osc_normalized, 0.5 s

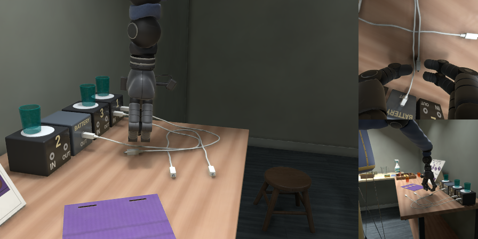R 665 207 48, 5 5 -100, -82 58 -1, 22, tips 0 -23 159, 15 21 160, -15 21 160. Camera 11 694 365, 68 -66 -31, -69 -72 2

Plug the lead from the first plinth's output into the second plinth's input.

[-0.067, -0.021, -0.116, 0.005, -0.006, 0.061, 0.94, 0.000, 0.081, -0.036, 0.000, -0.060, -0.025, 0.000, -0.060, -0.025]
